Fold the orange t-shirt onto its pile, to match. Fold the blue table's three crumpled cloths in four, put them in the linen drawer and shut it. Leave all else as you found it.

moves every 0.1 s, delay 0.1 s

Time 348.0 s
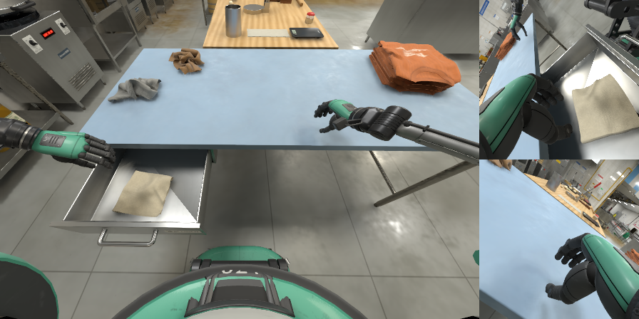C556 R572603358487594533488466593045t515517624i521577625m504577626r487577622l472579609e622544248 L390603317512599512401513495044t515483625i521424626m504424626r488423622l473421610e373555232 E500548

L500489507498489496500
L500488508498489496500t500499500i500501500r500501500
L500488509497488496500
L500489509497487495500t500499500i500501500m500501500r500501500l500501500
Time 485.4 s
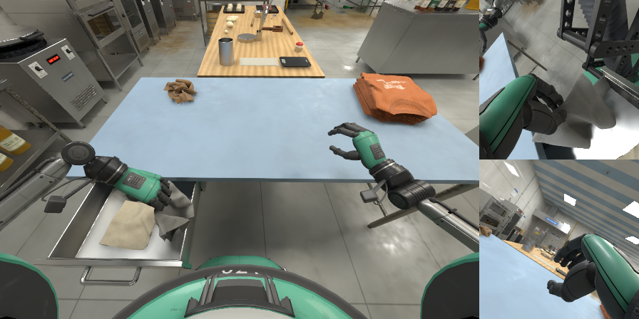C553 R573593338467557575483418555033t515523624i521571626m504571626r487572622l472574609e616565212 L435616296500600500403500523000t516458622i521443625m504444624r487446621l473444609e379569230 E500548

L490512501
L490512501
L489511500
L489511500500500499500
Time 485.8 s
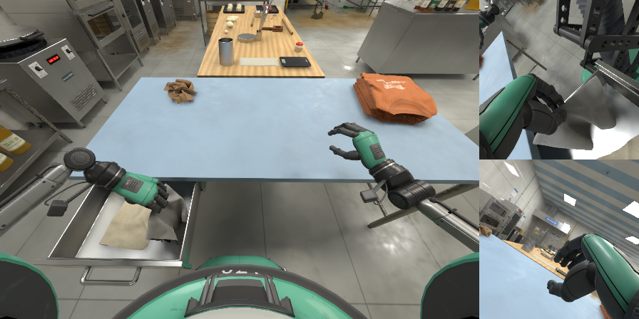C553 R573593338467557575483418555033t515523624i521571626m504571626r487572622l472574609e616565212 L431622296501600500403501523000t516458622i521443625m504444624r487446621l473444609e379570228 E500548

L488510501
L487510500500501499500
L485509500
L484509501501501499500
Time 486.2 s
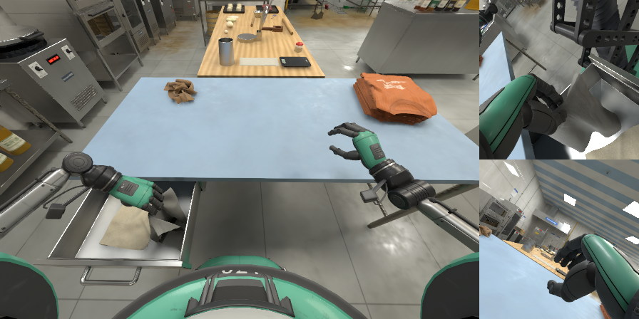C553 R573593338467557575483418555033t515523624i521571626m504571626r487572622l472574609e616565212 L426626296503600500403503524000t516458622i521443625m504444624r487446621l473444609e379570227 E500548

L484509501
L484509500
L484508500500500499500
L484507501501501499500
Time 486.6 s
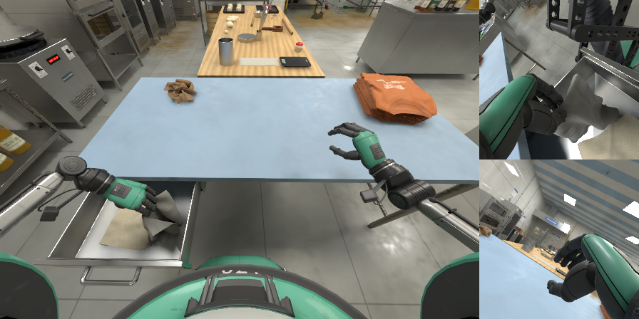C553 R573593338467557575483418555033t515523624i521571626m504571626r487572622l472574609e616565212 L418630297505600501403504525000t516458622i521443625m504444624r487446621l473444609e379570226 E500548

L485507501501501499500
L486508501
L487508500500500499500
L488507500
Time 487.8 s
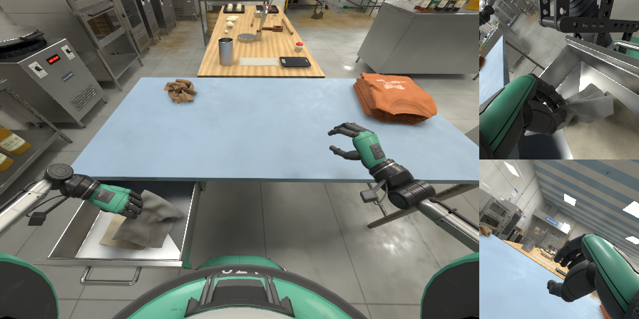C553 R573593338467557575483418555033t515523624i521571626m504571626r487572622l472574609e616565212 L404639297510599503404509527000t516458622i521443625m504444624r487446621l473444609e380572227 E500548

L493504500
L494504500500500499500
L496503500
hold
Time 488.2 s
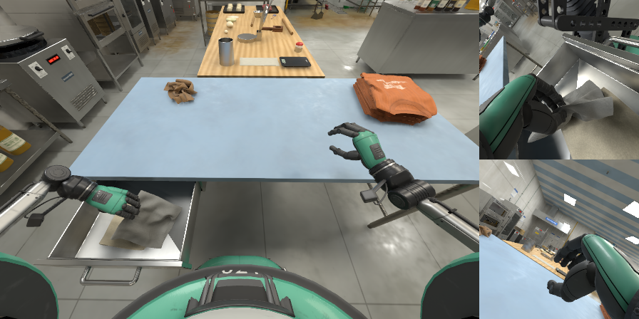C553 R573593338467557575483418555033t515523624i521571626m504571626r487572622l472574609e616565212 L401640298511599503404510527000t516458622i521443625m504444624r487446621l473444609e380572227 E500548

hold
L500499500
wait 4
L498501500
L496502500
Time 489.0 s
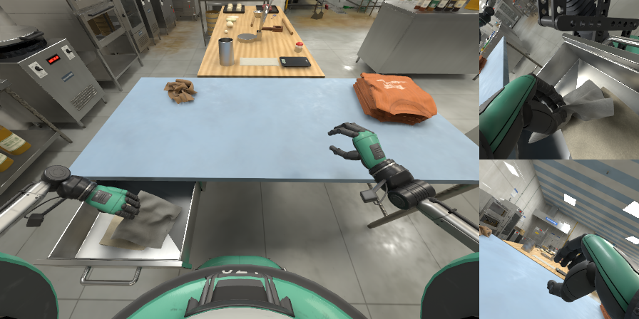C553 R573593338467557575483418555033t515523624i521571626m504571626r487572622l472574609e616565212 L401641298511599503404510527000t516458622i521443625m504444624r487446621l473444609e381572228 E500548

L494503500500499500500
L492504500500499499500
L491505500500499499500
L491505500
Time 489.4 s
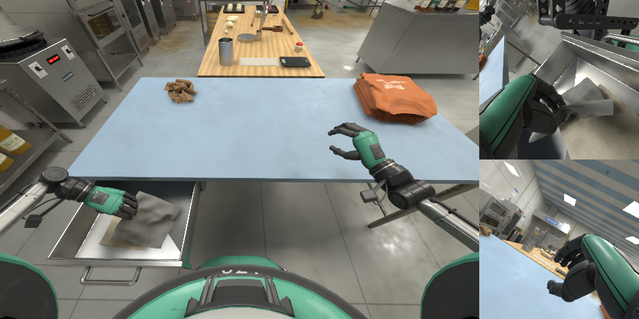C553 R573593338467557575483418555033t515523624i521571626m504571626r487572622l472574609e616565212 L398642298512599503404511526000t516458622i521443625m504444624r487446621l473444609e381572228 E500548

L490506501500498500500
L489506501499498499500
L488507501499498499500
L487508501
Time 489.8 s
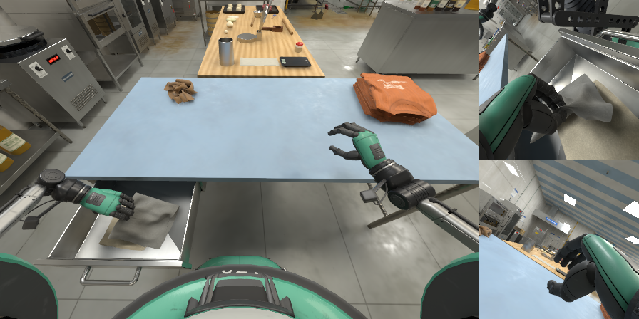C553 R573593338467557575483418555033t515523624i521571626m504571626r487572622l472574609e616565212 L393645298513599503404512523000t516458622i521443625m504444624r487446621l473444609e382574230 E500548

L487509500500499499500
L488509500500498499500
L488509500500498499500
L488509501500498500500
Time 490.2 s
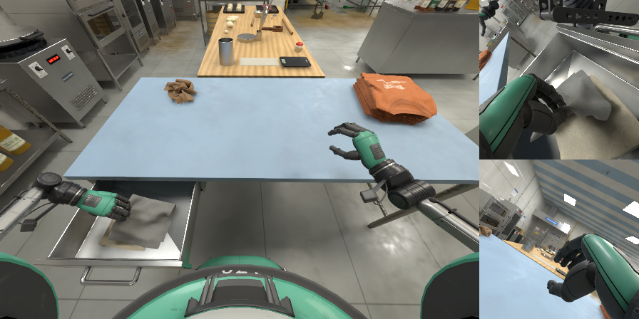C553 R573593338467557575483418555033t515523624i521571626m504571626r487572622l472574609e616565212 L389649298515599503403514521000t516457622i521443625m504444624r487446621l473444609e382575232 E500548

L488509501500498500500
L489509501500498499500
L489509501
L490509501501499499500
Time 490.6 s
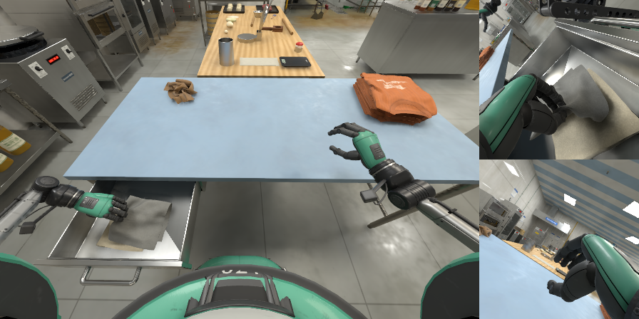C553 R573593338467557575483418555033t515523624i521571626m504571626r487572622l472574609e616565212 L383653298516599503403515519000t516457622i521443625m504444624r487446621l473444609e384577237 E500548

L491509501
L492509500500499500500
L492507500500498500500
L493506501
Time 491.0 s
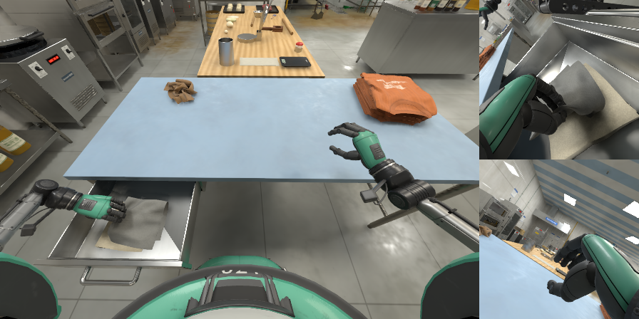C553 R573593338467557575483418555033t515523624i521571626m504571626r487572622l472574609e616565212 L380657299517598504403516517000t516457622i521443625m504444624r487446621l473444609e386578241 E500548

L495505501500499499500
L496504501
hold
hold
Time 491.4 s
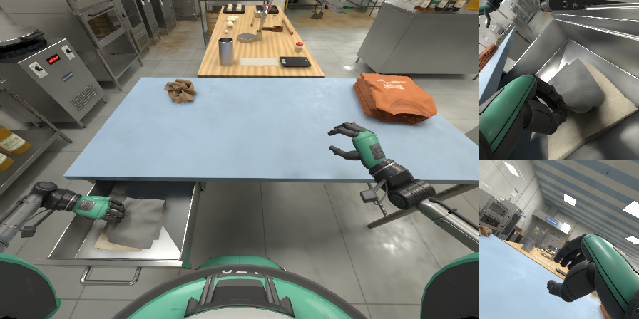C553 R573593338467557575483418555033t515523624i521571626m504571626r487572622l472574609e616565212 L378658299518598505403517516000t516457622i521443625m504444624r487446621l473444609e387578244 E500548

hold
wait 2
L500498500499500500500
L501496500498500499500
L501494500497500499500
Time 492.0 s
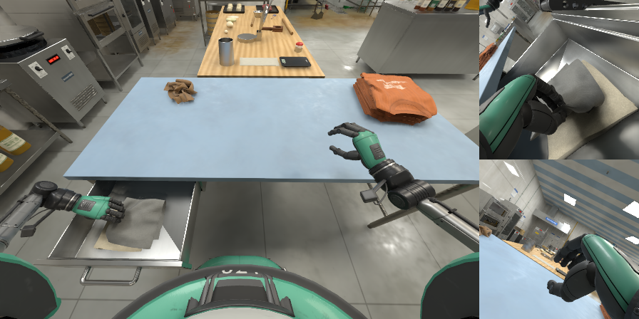C553 R573593338467557575483418555033t515523624i521571626m504571626r487572622l472574609e616565212 L378658299519598503403518516000t516457622i521443625m504444624r487446621l473444609e386578244 E500548

L501493500496500499500
L502492501495500498500
L503491500494500498500
L503490500494500498500
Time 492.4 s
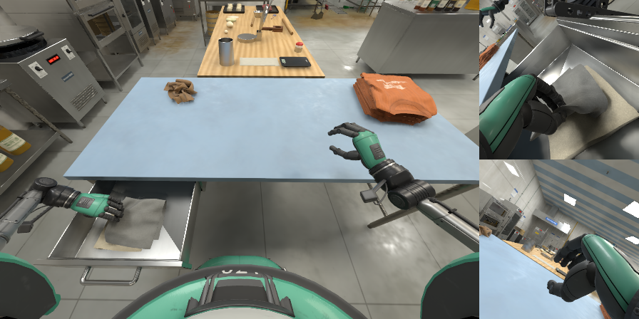C553 R573593338467557575483418555033t515523624i521571626m504571626r487572622l472574609e616565212 L379655299521598496403521514000t516457622i521443625m504444624r487446621l473444609e387577246 E500548

L502489500494501498500
L502490501495501498500
L502491501495500498500
L502492500495500498500
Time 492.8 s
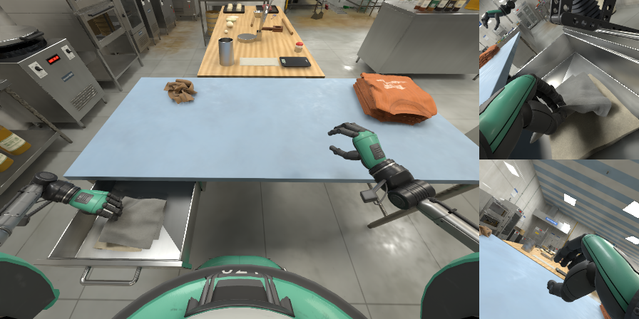C553 R573593338467557575483418555033t515523624i521571626m504571626r487572622l472574609e616565212 L380650299523597488404525513000t516457622i521443625m504444624r487446621l473444609e387576249 E500548

L502492500495500498500
L502493500496500499500
L501495500497500499500
hold
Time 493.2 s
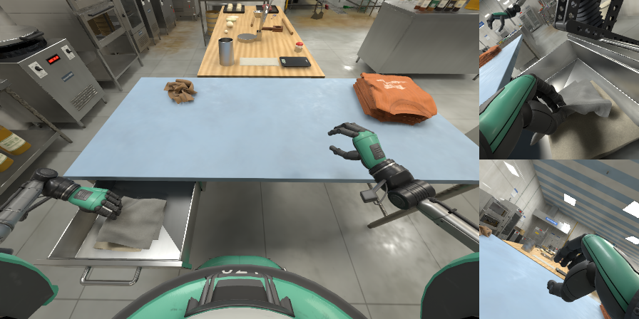C553 R573593338467557575483418555033t515523624i521571626m504571626r487572622l472574609e616565212 L381647298525595483405528512000t516457622i521443625m504444624r487446621l473444609e387576251 E500548

hold
hold
L499500500
L498502500
L497504500501501501500
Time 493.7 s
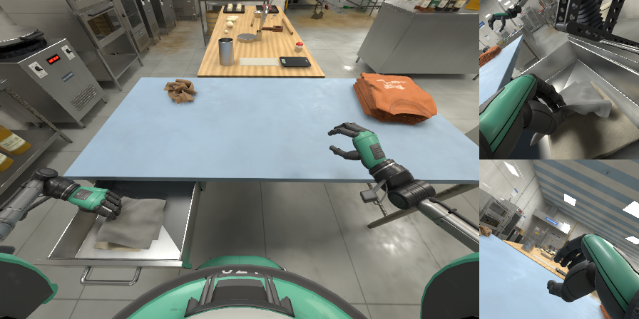C553 R573593339467557575483418555033t515523624i521571626m504571626r487572622l472574609e616565212 L380648298526595482405528512000t516457622i521443625m504444624r487446621l473444609e387576252 E500548

L496505500
L495505500501500501500
L495506500502500501500
L496507500502500501500
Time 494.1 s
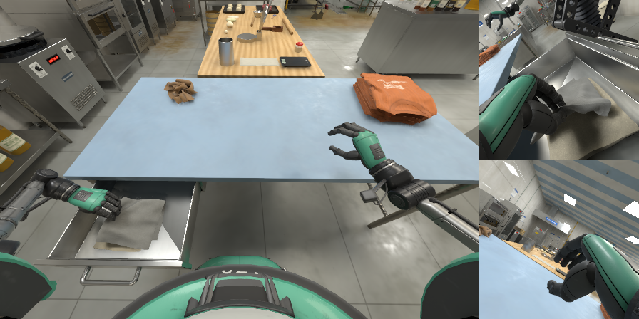C553 R573593338467557575483418555033t515523624i521571626m504571626r487572622l472574609e616565212 L379650298524596484404526513000t516457622i521443625m504444624r487446621l473444609e388576254 E500548

L498508500502500501500
L499508500501500502500
L500508500501500502500
L500508500502500501500
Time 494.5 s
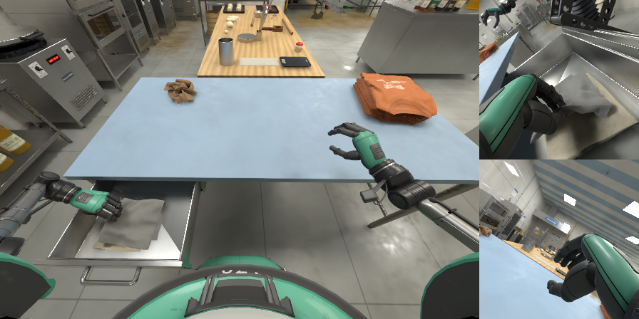C553 R573593338467557575483418555033t515523624i521571626m504571626r487572622l472574609e616565212 L378654299522596486404524513000t516457622i521443625m504444624r487446621l473444609e389576255 E500548

L500508500502500501500
L500507500
L500506500501500501500
L500505500501500501500
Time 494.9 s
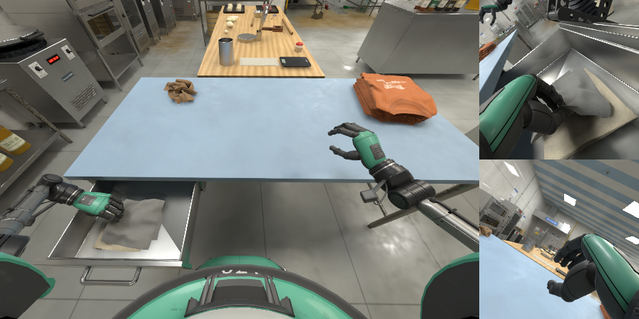C553 R573593338467557575483418555033t515523624i521571626m504571626r487572622l472574609e616565212 L378657299521597488404523514000t516457622i521443625m504444624r487446621l473444609e390577256 E500548

L500504499
L500502499501501500500
hold
L500500500500500500500
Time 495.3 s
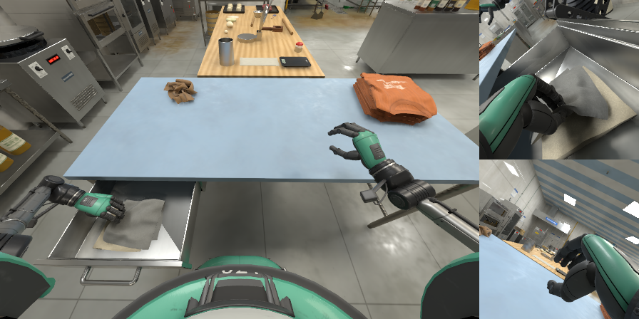C553 R573593338467557575483418555033t515523624i521571626m504571626r487572622l472574609e616565212 L378658299521597489404522515000t516457622i521443625m504444624r487446621l473444609e390577256 E500548

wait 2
L500499500
hold
L500499500t501492498i500507498
Lt500494498i500506498
L500499500t500495499m500501500
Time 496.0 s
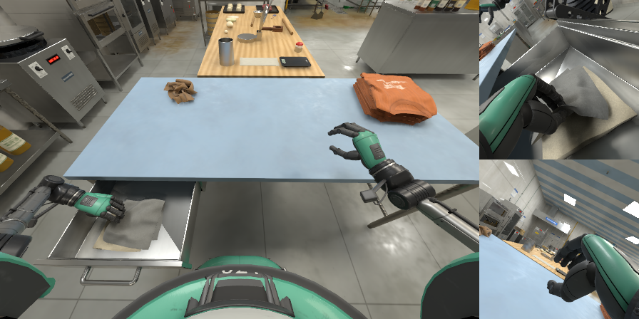C553 R573593338467557575483418555033t515523624i521571626m504571626r487572622l472574609e616565212 L378658299521597489404522514000t516457622i521442625m504444624r487446621l473444609e390577256 E500548

L500498500t500498499i500504499r500499501l499499500
Lt499505501i500499500m500497501r500495501l499495500
L500498500t499510502i500496500m500495500r500492500l499492500
L500498500l500494500
L500498500t500509501i500494500m500494500r500493500l500493500
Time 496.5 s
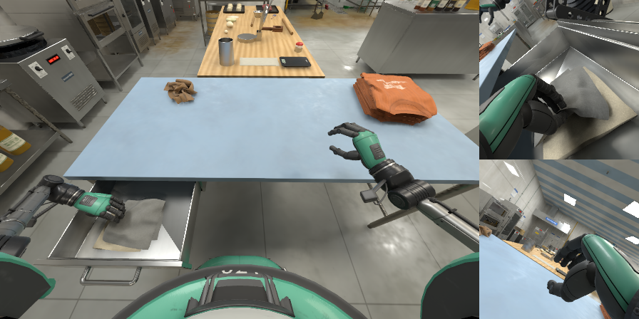C553 R573593338467557575483418555033t515523624i521571626m504571626r487572622l472574609e616565212 L378657299521597489404522514009t515464624i521440625m504440625r487440622l472438609e390577255 E500548

L500497500t500504501i500497501m500497501r500497500l500497500
L501496500t500506500i500495500m500495500r500495500l500495500
L501496500t500503500i500498500m500498500r500497500l500497500
L500496499t500505500i500495500m500496500r500495500l500495500
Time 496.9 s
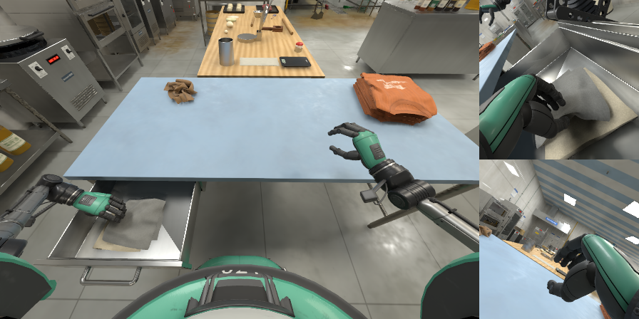C553 R573593338467557575483418555033t515523624i521571626m504571626r487572622l472574609e616565212 L378656299521597489404522514022t515471624i521435625m504435625r487434622l472432609e389577254 E500548

L500496499t500502500i500498500m500498500r500498500l500498500
L500495500t500505500i500495500m500495500r500495500l500495500
L501494500t500502500i500498500m500498500r500498500l500498500
L501493500t500504500i500496500m500496500r500496500l500496500
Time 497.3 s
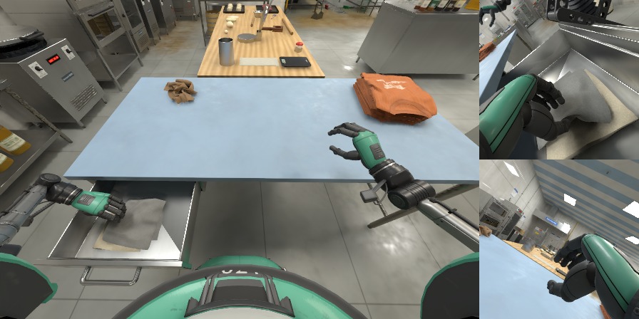C553 R573593338467557575483418555033t515523624i521571626m504571626r487572622l472574609e616565212 L378655299521597489404522514029t515475624i521431625m504431625r487431622l472429609e388577252 E500548

L501492500501499501500l500498500
L501489499t500503500i500497500m500497500l500497500
L502486499501500501500t500503500m500498500r501498500
L503485499501500501500t500502500e491493484
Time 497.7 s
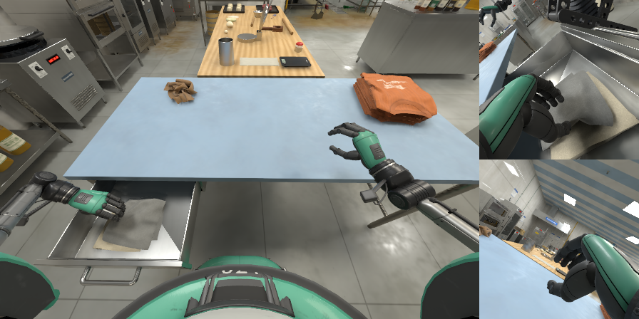C553 R573593338467557575483418555033t515523624i521571626m504571626r487572622l472574609e616565212 L378651298520598490403521514036t515478624i521427625m504427625r487427622l472425609e386576248 E500548

L503484500502499501500i500499500m500499500r500499500l500499500e490491483
L504483499502499502500e491491483
L504482499501498502500
L505481500501497502500
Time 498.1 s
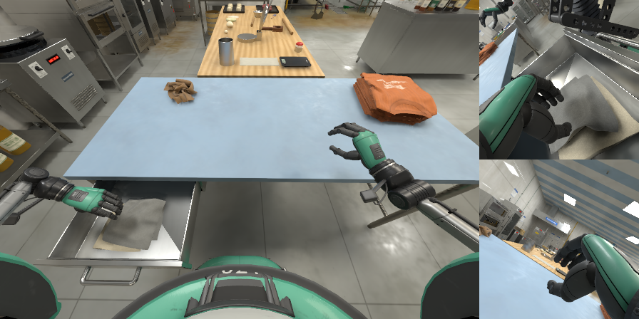C553 R573593339467557575483418555033t515523624i521571626m504571626r487572622l472574609e616565212 L380644298516598493402517513040t515480624i521426625m504426625r487426622l472423609e381572239 E500548

L506481500501496503500
L506480500501496503500
L507479500501497503500
L509478500501497503500
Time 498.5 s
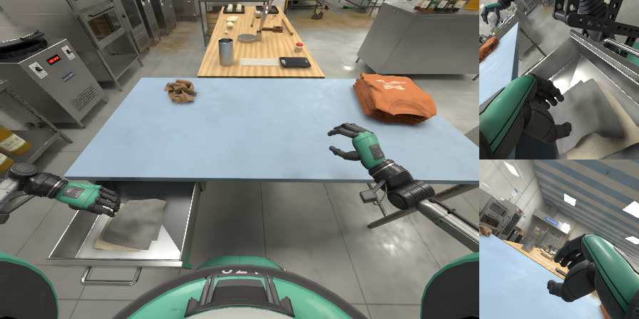C553 R573593339467557575483418555033t515523624i521571626m504571626r487572622l472574609e616565212 L382635299512599495401513508040t515480624i521426625m504426625r487426622l472423609e378568232 E500548

L509478500501496503500
L509478500501496503500
L510478501501497502500
L510478500501497502500
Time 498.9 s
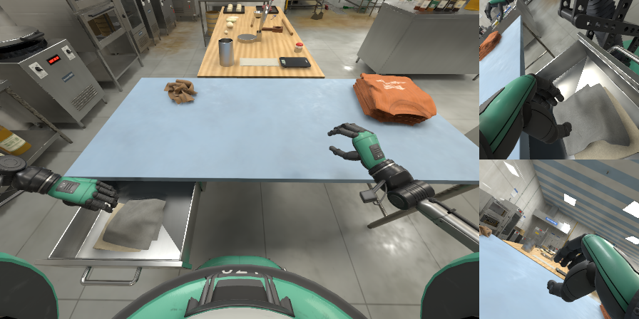C553 R573593339467557575483418555033t515523624i521571626m504571626r487572622l472574609e616565212 L386626299508600497400508503040t515480624i521426625m504426625r487426622l472423609e376564226 E500548

L509479500501497503500
L509480501501497503500
L509480501501498502500
L509481501501498502500
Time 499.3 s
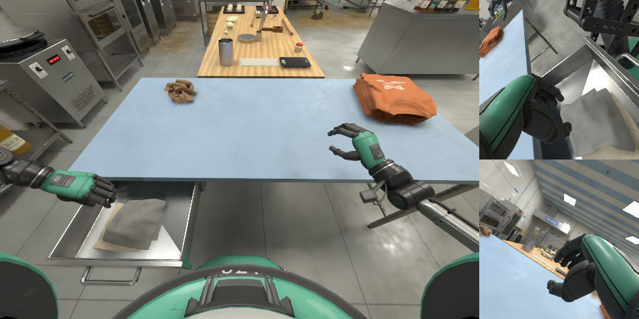C553 R573593339467557575483418555033t515523624i521571626m504571626r487572622l472574609e616565212 L389617299503600499400503499040t515480624i521426625m504426625r487426622l472423609e376563222 E500548

L509482500500498502500
L508484500500498501500e499497495
L507486500500498501500e499497496
L504491501e499498498
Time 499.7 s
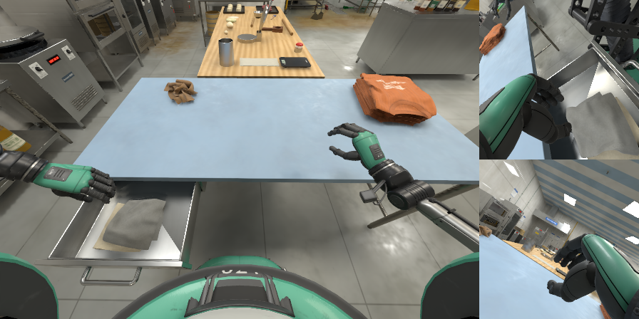C553 R573593339467557575483418555033t515523624i521571626m504571626r487572622l472574609e616565212 L393610299501600500400501496040t515480624i521426625m504426625r487426622l472423609e376562220 E500548

hold
L500500500500500500500
hold
hold
L501499502500498499500
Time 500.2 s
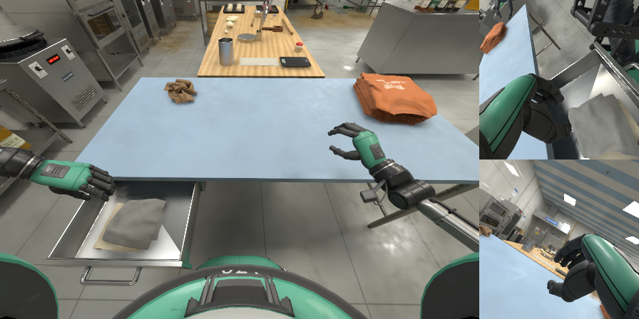C553 R573593339467557575483418555033t515523624i521571626m504571626r487572622l472574609e616565212 L393608299500600500400500496040t515480624i521426625m504426625r487426622l472423609e376562220 E500548

L501498504500496499500t500501500i500499500m500499500r500499500l500499500
L501498506501495499500
L500497508501494499500r500499500
L500496510501492498500t500501500
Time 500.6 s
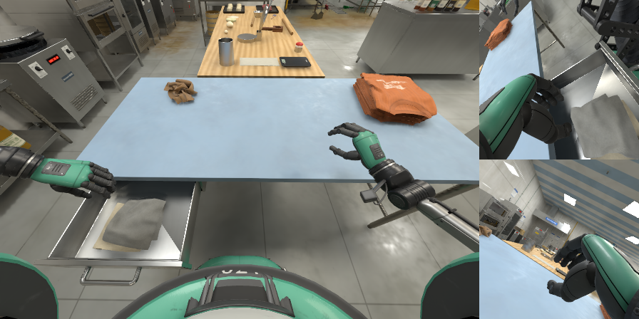C553 R573593339467557575483418555033t515523624i521571626m504571626r487572622l472574609e616565212 L394607302502600501401502489041t515481624i521425625m504425625r487425622l473422609e376563220 E500548

L501496511501491498500t500502500i500499500m500499500r500499500l500499500
L501496513501489498500
L501496514501488498500m500499500r500499500l500499500
L501495515502488497500m500499500r500499500
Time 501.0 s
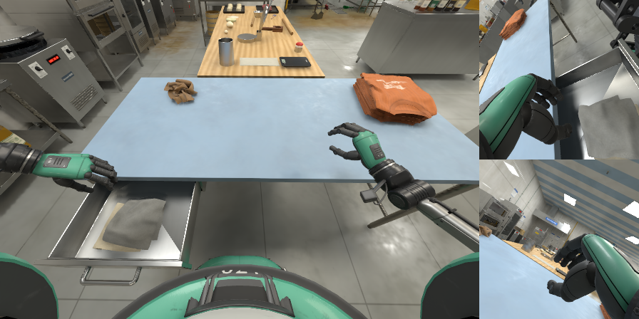C553 R573593339467557575483418555033t515523624i521571626m504571626r487572622l472574609e616565212 L394606307505600502404505473044t514482624i521424625m504424625r487424622l473422610e376564221 E500548

L502495516502487497500t501501500i500499500m500499500r500498500l500498500
L502495518502486497500m500499500
L502495519502485497500t500502500i500498500m500498500r500498500
L502495520502484496500e501501501
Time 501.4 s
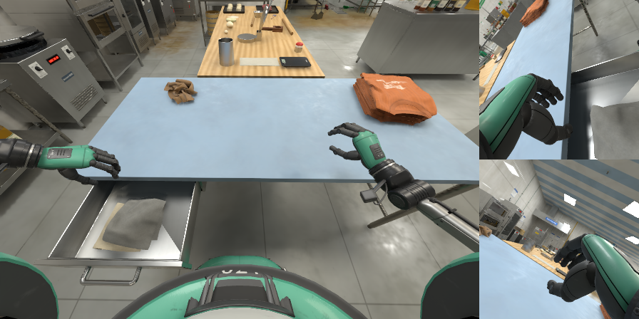C553 R573593339467557575483418555033t515523624i521571626m504571626r487572622l472574609e616565212 L395603315508599506412510455046t515483624i521423625m504423625r487422622l473420610e377566222 E500548

L503496520502484496500t500502500i500498500l500499500
L503496520502484497500m500499500r500499500
L503497521502483497500t500502500i500498500m500499500r500499500l500498500
L503497522503483497500r500499500
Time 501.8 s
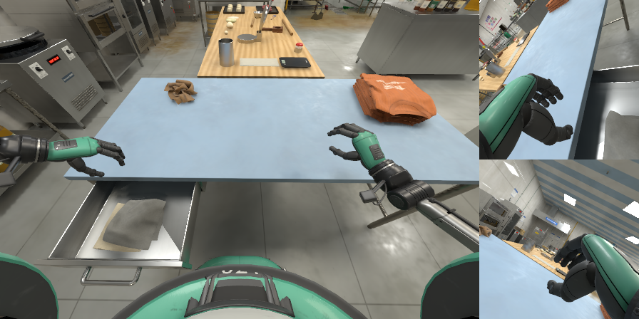C553 R573593339467557575483418555033t515523624i521571626m504571626r487572622l472574609e616565212 L397602323511599510424515437049t515485624i521421625m504421625r487421622l473419610e378566223 E500548

L504498522504483497500m500499500r500498500l500498500
L504498522504483498500t500501500m500499500
L504499522505483498500t500501500i500499500m500498500
L504499523505483499500t500501500
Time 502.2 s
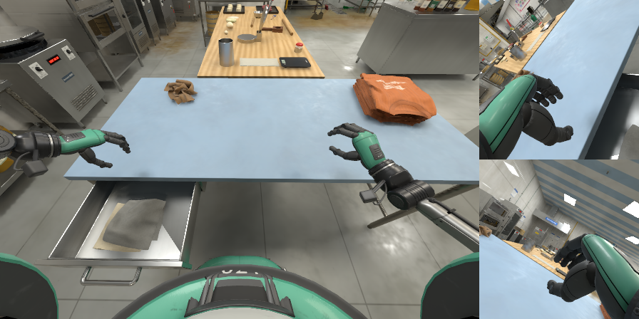C553 R573593339467557575483418555033t515523624i521571626m504571626r487572622l472574609e616565212 L398602333512598518442521421052t515486624i521420625m504420625r487419622l473417610e378568224 E500548

L505499523505483499500t500502500i500498500r500499500l500499500e499500503
L505498522505483499500m500499500
L505499521505484498500m500499500r500498500l500499500
L504498521505484498500
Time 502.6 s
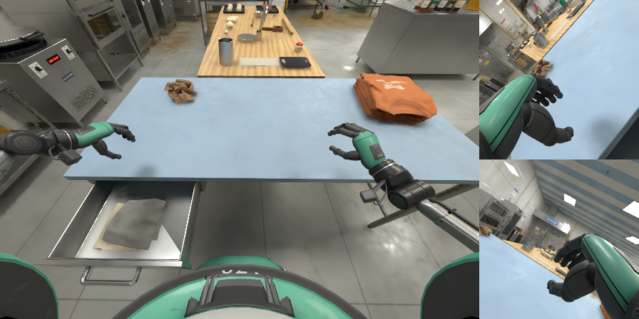C553 R573593339467557575483418555033t515523624i521571626m504571626r487572622l472574609e616565212 L400601343508596527464528411055t515488624i522418625m504418625r487418622l473416610e378568225 E500548

L504499521504485499500t500501500i499499500m500499500l500499500
L504499520504486499500
L504499519504486499500t500501500i500499500m500499500r500499500l500499500
L504499518504487499500i500499500m500499500
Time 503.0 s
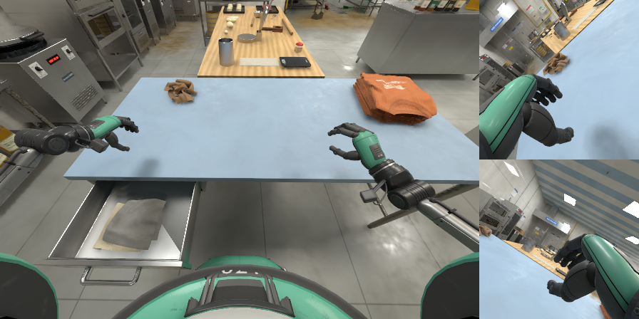C553 R573593339467557575483418555033t515523624i521571626m504571626r487572622l472574609e616565212 L402601353503594534487534407057t515489624i521417625m504417625r487417622l473414609e382575231 E500548

L504499518504488499500t500501500m500499500
L503500516503489499500i500499500
L503500514503490499500t500501500m500499500r500499500l500499500
L503499512503491500500
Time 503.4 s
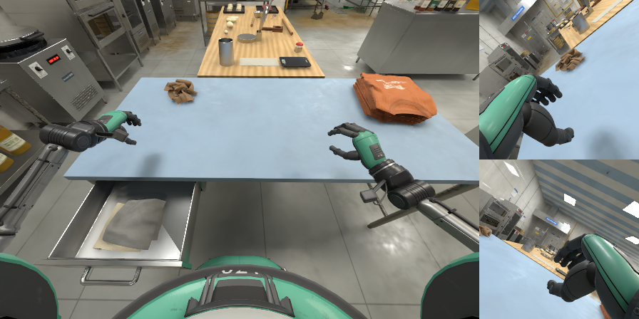C553 R573593339467557575483418555033t515523624i521571626m504571626r487572622l472574609e616565212 L403601359499593538501538407058t515490624i521417625m504417625r487416622l473414609e388581236 E500548

L503499510502492500500
L502499508502494500500
L501500507501496500500
hold
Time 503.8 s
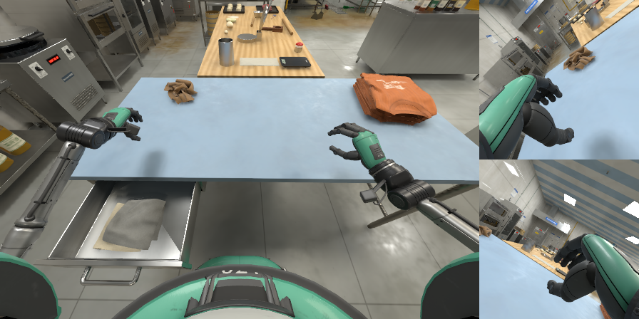C553 R573593339467557575483418555033t515523624i521571626m504571626r487572622l472574609e616565212 L404600363495591540511541409059t515490624i521416625m504416625r487415622l473413609e394586240 E500548

L500499501
hold
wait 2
B504500500
B510499500
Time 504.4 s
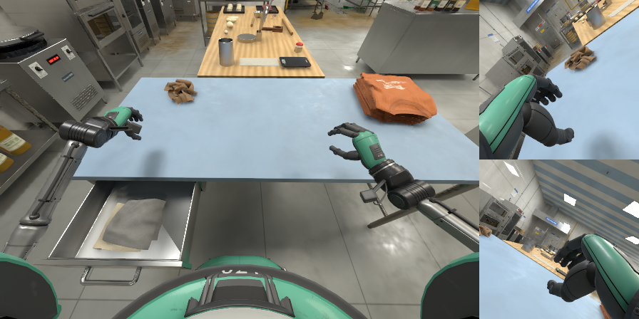C553 R573593339467557575483418555033t515523624i521571626m504571626r487572622l472574609e616565213 L404600364495591540512541409059t515490624i521416625m504416625r487415622l473413609e395587241 E500548

B518499500
B525498500
B532498500
B536497500
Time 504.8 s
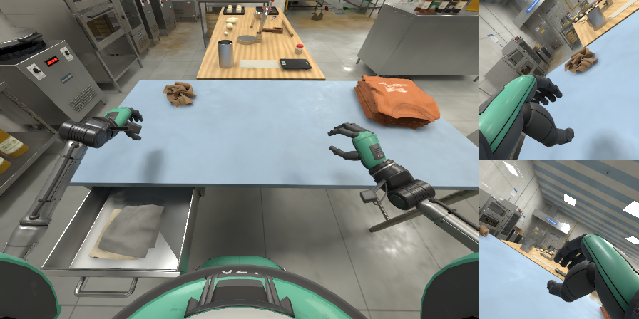C553 R573593339467557575483418555033t515523624i521571626m504571626r487572622l472574609e616565211 L404600364495591540512541409059t515490624i521416625m504416625r487415622l473413609e395587240 E500548

B540497500
B542497500
B544497500
B543497500
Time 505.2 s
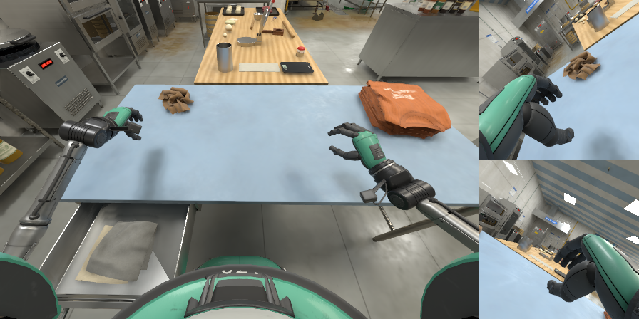C553 R573593339467557575483418555033t515523624i521571626m504571626r487572622l472574609e616565212 L404600364495591540512541409059t515490624i521416625m504416625r487415622l473413609e395587241 E500548

B542497500
B539498500
B535498500
B529498500
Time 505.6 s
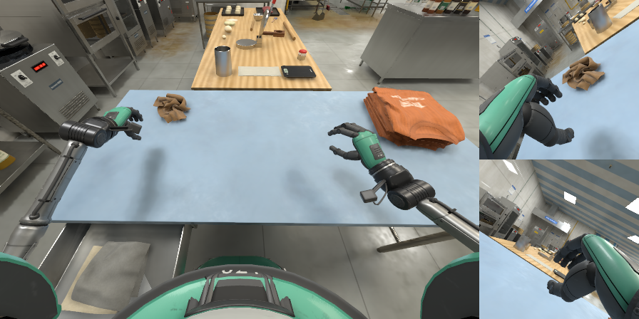C553 R573593338467557575483418555033t515523624i521571626m504571626r487572622l472574609e616565211 L404601364495591540512540409059t515490624i521416625m504416625r487415622l473413609e395587240 E500548

B523498500
B516499500
B509499500
L500499498
